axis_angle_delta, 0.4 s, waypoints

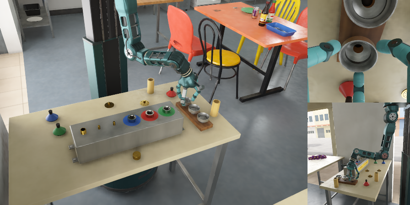R 438 105 56, 0 0 -100, -55 -83 0, 60, tips 0 -38 152, 33 19 153, -33 19 153. Base. Camera 1113 -775 831, -58 56 -59, 68 74 3

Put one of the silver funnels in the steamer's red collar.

position: 0.0 0.0 -0.6; rotation: 0.17 -0.98 -0.10 0.1; gripper: 5.3; thumb: 0.0 0.2 0.0; index: -0.3 -0.2 0.0; middle: 0.3 -0.2 0.0
base: 0.0 0.0 0.0
